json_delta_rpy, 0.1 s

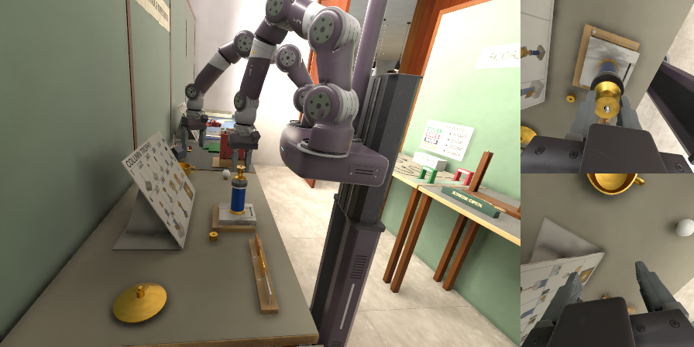R 508 -246 204, 0 0 -100, -62 -79 0, 78. L 280 -12 205, 0 0 -100, -95 -30 0, 32. Base. Camera 221 824 484, -1 -94 -33, -99 -3 11

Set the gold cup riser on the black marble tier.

{"left": {"position": {"x": -0.2, "y": 0.1, "z": -3.7}, "grip": 0.00}}
